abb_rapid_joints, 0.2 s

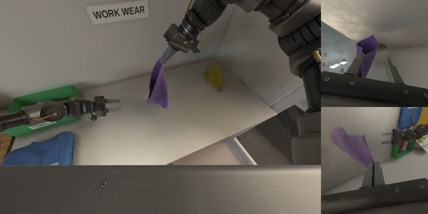R joints 102 23 -74 95 -72 21 144, 532 -14 407, 0 59 -80, -48 71 52, 2. L joints 60 69 -95 109 -5 20 57, 486 246 149, 34 -86 -37, 93 37 0, 50. Torso joints 763. Base. Head 0 56. Camera 121 0 667, 56 0 -83, 0 -100 0
T_ROB_R: MoveAbsJ [102.2,22.9,-74.3,94.7,-72.4,21.3,143.7], vmax, fine, tool0;
T_ROB_R: g_MoveTo 2.4;
T_ROB_L: MoveAbsJ [60.0,68.9,-95.2,109.4,-4.9,19.7,56.9], vmax, fine, tool0;
T_ROB_L: g_MoveTo 50.5;
Set_torso [762.7];
Set_base [0.0,0.0,0.0];
Set_head [-0.1,56.0];

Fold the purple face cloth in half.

T_ROB_R: MoveAbsJ [101.6,24.1,-74.3,95.4,-70.9,22.1,150.9], vmax, fine, tool0;
T_ROB_R: g_MoveTo 4.0;
T_ROB_L: MoveAbsJ [60.0,68.9,-95.2,109.5,-4.8,19.6,56.9], vmax, fine, tool0;
